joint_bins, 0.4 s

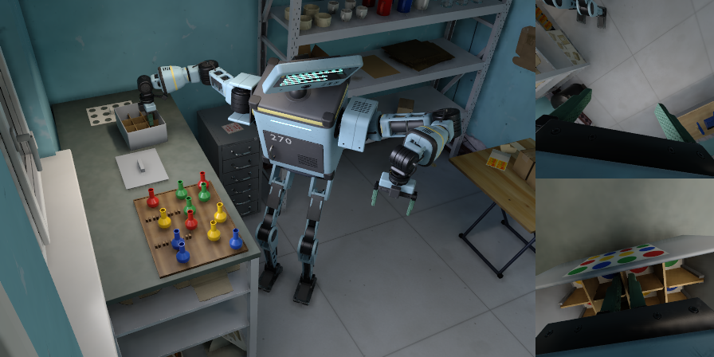R joints 119 133 -102 80 87 -82 -12, 12 -775 55, 0 0 -100, 64 77 0, 14. L joints 20 111 12 112 113 -90 25, 378 456 262, 0 0 -100, 0 100 0, 110. Torso joints 439. Base. Camera 1674 485 1376, -72 -27 -64, -38 93 3

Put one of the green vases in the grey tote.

113 134 164 152 133 102 143 32 128 128 128 128 128 128 128 255 128 128 128 128
